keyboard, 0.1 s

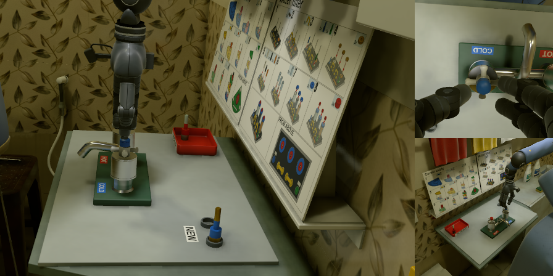R -139 337 1011, -2 100 4, -15 -5 99, 30, tips 0 -27 176, 15 26 178, -15 26 178. Camera 510, 3 33 94, 100 -10 0

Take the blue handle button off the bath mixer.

> x1
